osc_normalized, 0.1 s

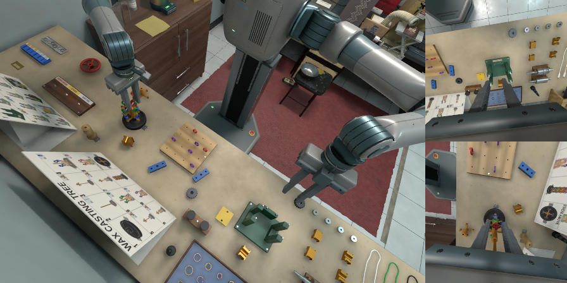R 625 -196 1010, 3 -4 -100, 100 -1 3, 35. L 606 455 1120, 26 0 -97, 0 100 0, 35. Base. Camera 906 287 1696, -44 -18 -88, -58 81 12

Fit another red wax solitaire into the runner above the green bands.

[0.001, 0.057, 0.037, 0.000, 0.000, 0.000, 0.45, 0.000, 0.000, 0.000, 0.000, 0.000, 0.000, 0.46, 0.000, 0.000, 0.000]
